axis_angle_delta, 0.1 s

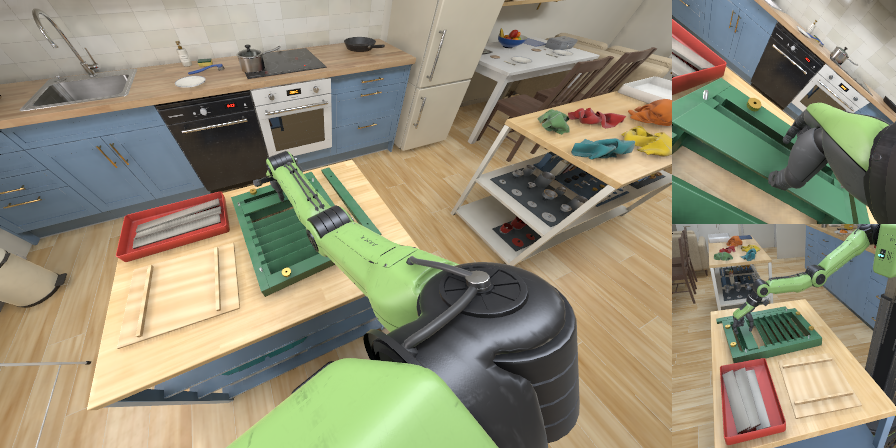R 745 -219 65, 1 -1 -100, 99 -13 1, 33, tips 15 14 125, 15 79 125, 6 43 74, -10 40 66. Base. Head -35 52. Camera 112 -43 664, 51 -35 -79, -57 -82 0

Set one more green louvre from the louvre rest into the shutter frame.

position: -0.2 -0.1 0.0; rotation: -0.14 -0.99 0.00 2.2; gripper: 3.2; thumb: 0.0 0.1 0.0; index: 0.0 0.0 0.0; middle: 0.0 0.0 0.0; ring: 0.0 0.0 0.0
base: 0.0 0.0 0.0
head: 0.1 0.0
